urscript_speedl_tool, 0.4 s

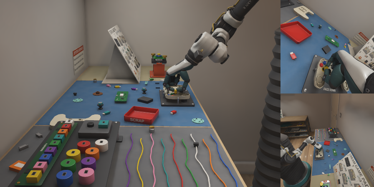R 142 328 1024, 0 100 0, -97 0 25, 2, tips 18 34 106, 19 57 108, 6 44 69, -10 41 62, -22 40 56. Base. Camera 372, 0 31 95, 100 0 0

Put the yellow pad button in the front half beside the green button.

speedl(in_tool([0.001, -0.001, 0.012, 0.00, 0.00, 0.00]), a=5)
rq_move(255)
set_thumb([0.000, 0.000, 0.000])
set_index([0.000, 0.000, 0.000])
set_middle([0.000, 0.000, 0.000])
set_ring([0.000, 0.000, 0.000])
set_little([0.000, 0.000, 0.000])
set_base([0.000, 0.000, 0.000])
